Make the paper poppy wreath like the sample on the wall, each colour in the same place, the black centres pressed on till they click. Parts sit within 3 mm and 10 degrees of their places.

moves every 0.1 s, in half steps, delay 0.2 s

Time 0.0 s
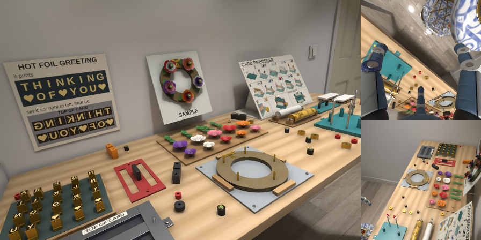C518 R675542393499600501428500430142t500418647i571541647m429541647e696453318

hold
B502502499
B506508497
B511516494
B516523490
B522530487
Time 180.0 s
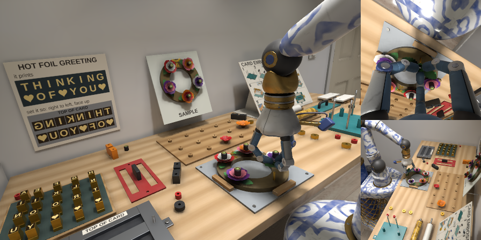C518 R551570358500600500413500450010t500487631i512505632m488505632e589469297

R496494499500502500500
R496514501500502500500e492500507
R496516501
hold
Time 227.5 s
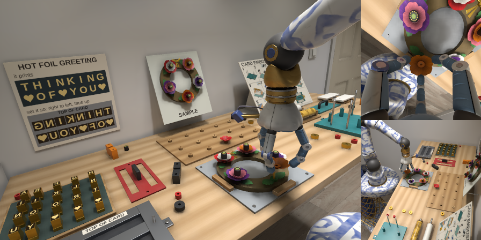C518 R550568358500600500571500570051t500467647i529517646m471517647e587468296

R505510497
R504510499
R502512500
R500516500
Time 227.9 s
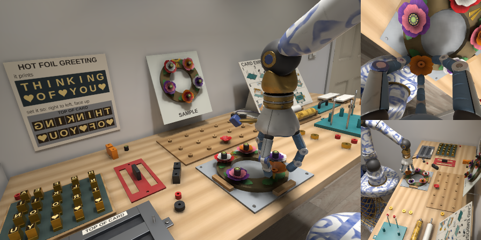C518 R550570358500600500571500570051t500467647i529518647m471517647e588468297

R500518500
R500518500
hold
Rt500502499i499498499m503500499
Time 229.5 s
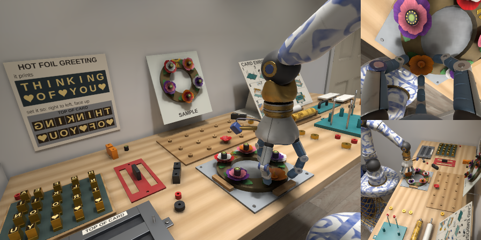C518 R550574358500600500571500570061t500462646i533519646m467520647e588467301

R500496500
R500482500
R499464506
R494454529500498500500
R486452558
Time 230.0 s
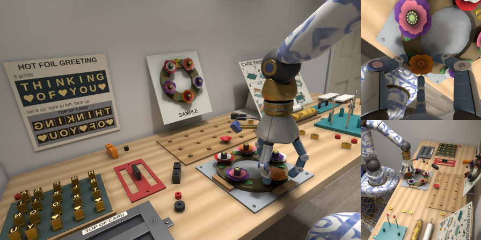C518 R550571358500600500571500570061t500461646i533519646m467520647e588468298

R480468584500498500500
R477486597500498500500
R474496603500498500500
R474500603502496500500
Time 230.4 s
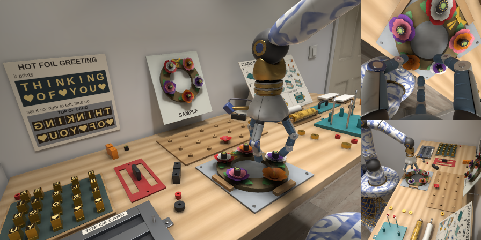C518 R547563372500600500570500571061t500461646i533519646m467520647e593467317

R474502603
R474502603502498500500e508542614
R474504603502498500500e498548606
R474506601502496500500e487552591
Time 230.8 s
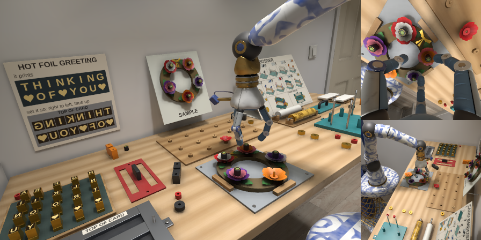C518 R541563394500600499569500572061t500461646i533519646m467520647e597474345

R474512591e479552577
R479520577
R485526552502498500500
R490526527
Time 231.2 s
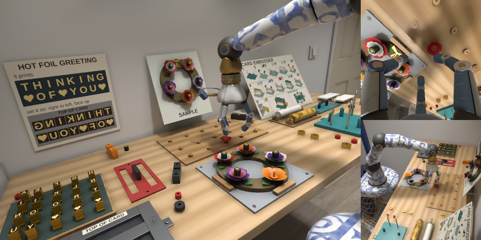C518 R536565416500600499568501573061t500461646i533519646m467520647e593485362

R496516509
R500506502
hold
hold
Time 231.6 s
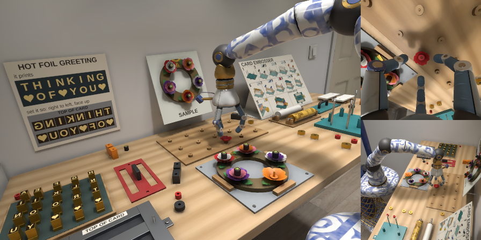C518 R534569420500600499567500574061t500461646i533519646m467520647e592488365

R498510500t500504500i496498500m504497500
R496520501502500500500
R496524501t500504500i496498500m504497500
R498522502t500503500i496498499m504498499
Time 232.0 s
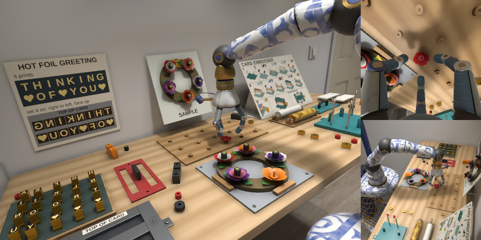C518 R534571420500600500567500574055t500464646i531518646m469518647e592489366

R498520500t500509498i489493497m512494496
R498516500t500501500i498499500m502499500
R500510500i502501501m497501501
R500506500
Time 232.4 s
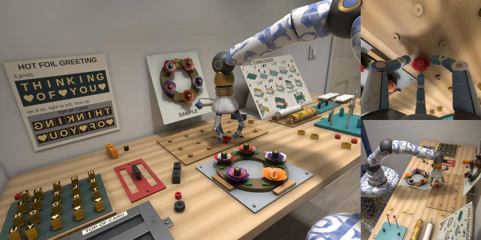C518 R533576420500600501567500574039t500471645i524514645m477513645e591490367

R500504500m497502501
hold
hold
hold
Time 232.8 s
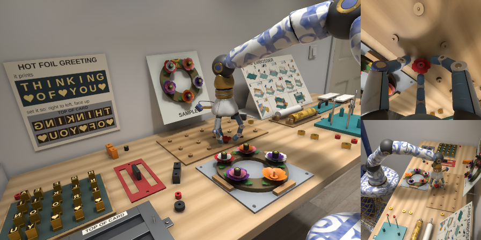C518 R533577420500600501567500574049t500467646i528516646m472516647e591490367

hold
Rt500504500i496498500m505497500
hold
Rt500504500i496498500m505497500
Rt500504500i496498500m505497499
Rt500504500i496498500
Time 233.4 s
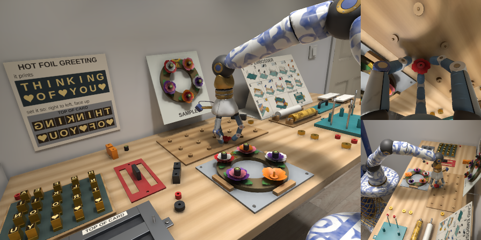C518 R533577420500600501567500574040t500472646i524514646m476514647e591490367

Rt500504500i497498500m501500500
Rt500501500i498498499m503498499
hold
R500490500i498499499m504498499
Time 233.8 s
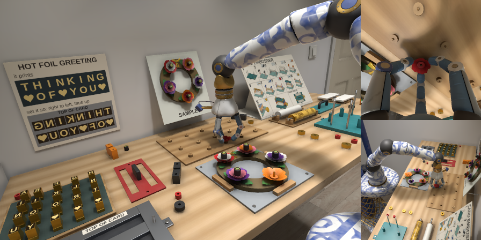C518 R533577420500600501567500574037t500474647i523513647m477513647e591490367

R500474500
R505458487500502500500m503499499
R512448462500506500500t500501499m502499499e518466463
R522452435500510500500
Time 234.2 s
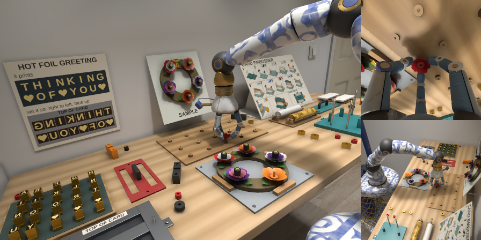C518 R534572419500600501568500574037t500473647i523513647m478513647e591488365

R529470414500514500500
R533486403498516500500
R533492401498516500500
R535494401498516500500
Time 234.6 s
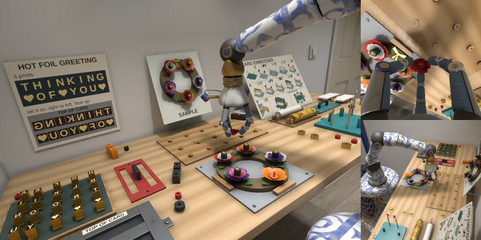C518 R540564400500600501575499566036t500473646i523513647m478513646e596476349

R534494399498516500500
R534494399498516500500
R533494401498516500500
R533496405496516499500
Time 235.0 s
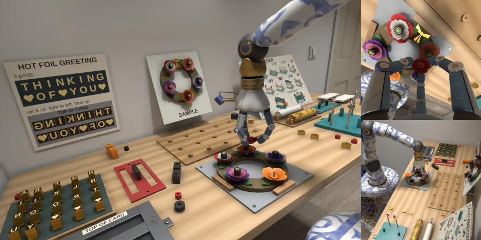C518 R548563378500600502582499557036t500473646i523513647m478513646e594468323

R531498414496514499500e458508372
R525502432498512500500e468514401
R517506450498508500500
R510506471498504500500
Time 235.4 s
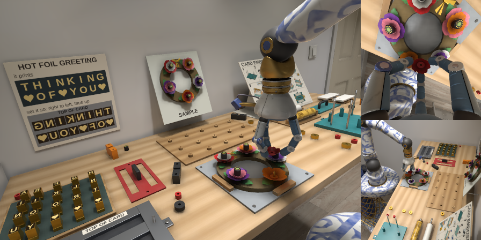C518 R553563363500600502587499549036t500473646i523513646m478513646e586469295

hold
R500500498
Rm501498500
hold
hold
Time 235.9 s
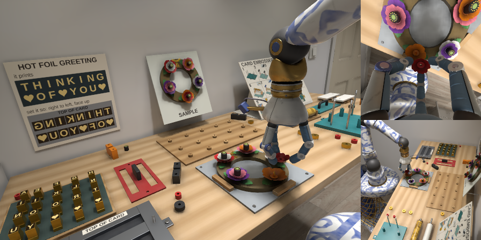C518 R555564359500600501588500548036t500473646i523513646m478513646e586469291

Rm502499499
hold
hold
R490510500
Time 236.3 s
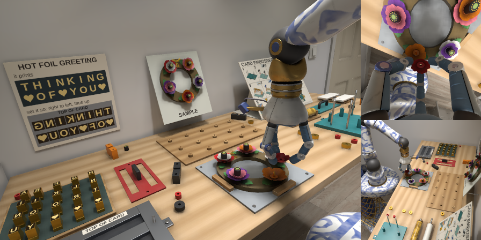C518 R555564359500600501588500548036t500473646i523513646m478512647e586469291

R478518497
R476520497
R480518496
R491516496
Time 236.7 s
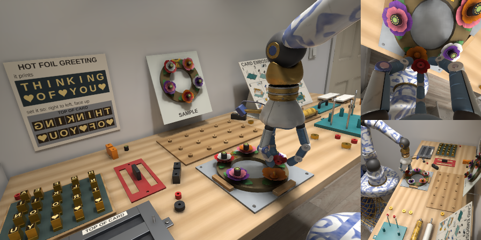C518 R552567359500600501588499548036t500473646i523513646m478512646e586469295

R500512498m502500500
R505510497
R505508497
R502510498i499499499
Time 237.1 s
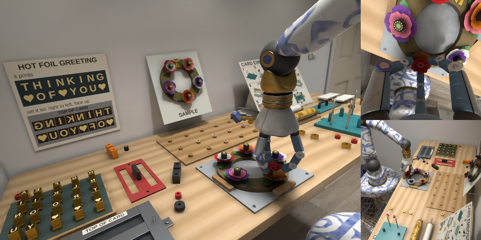C518 R550570358500600501588500548036t500473646i523513646m478512646e586468297

R500510500
Rm501499499
R500502502
hold
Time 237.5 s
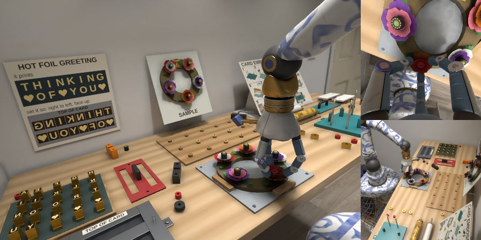C518 R550572358500600501588500548036t500473646i523513646m478513647e587468298

R500500500
hold
Ri499500500
Rt500499500i501500500m499500500
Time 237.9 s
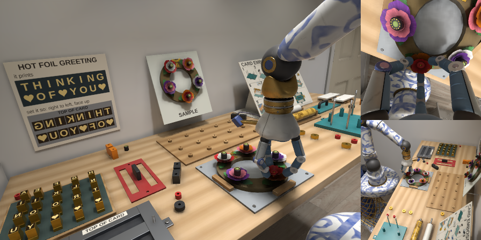C518 R550572358500600501588500548036t500473646i523513646m478512646e587468298

Rt500498500i501501500m499501500
Rt500497500i502501500m498501500
Ri502501500m498501500
Ri502501500m497502500
